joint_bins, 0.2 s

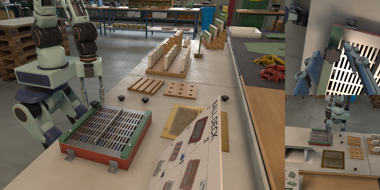R joints 24 16 -2 133 1 31 -145, 342 -143 90, 1 0 -100, 87 49 1, 50. Torso joints 339. Base. Camera 767 -768 500, -28 84 -46, 95 32 0

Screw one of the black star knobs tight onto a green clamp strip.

137 128 139 127 122 129 85 92 128 128 128 128
